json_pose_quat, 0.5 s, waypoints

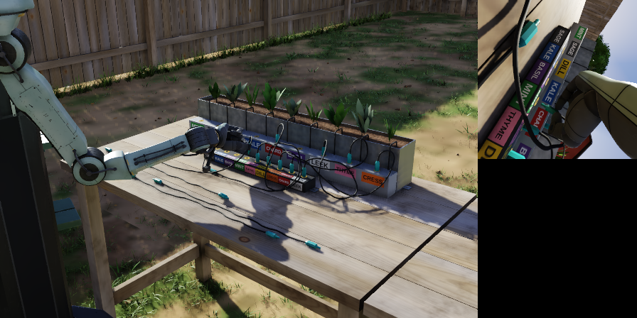R 363 670 87, 47 83 -29, -87 49 -2, 1, tips 22 40 129, 24 67 132, 8 55 76, -14 52 67. Base. Camera 1554 -627 760, -64 67 -38, 73 68 -3
{"arm": {"position": [0.363, 0.670, 0.087], "rotation": [0.517, -0.413, 0.690, 0.294], "gripper": 0.001, "thumb": [0.022, 0.040, 0.129], "index": [0.024, 0.067, 0.132], "middle": [0.008, 0.055, 0.076], "ring": [-0.014, 0.052, 0.067]}, "base": [0.000, 0.000, 0.000]}

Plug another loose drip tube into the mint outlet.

{"arm": {"position": [0.362, 0.660, 0.120], "rotation": [0.507, -0.412, 0.698, 0.293], "gripper": 0.000, "thumb": [0.024, 0.052, 0.124], "index": [0.027, 0.055, 0.125], "middle": [0.008, 0.054, 0.075]}}
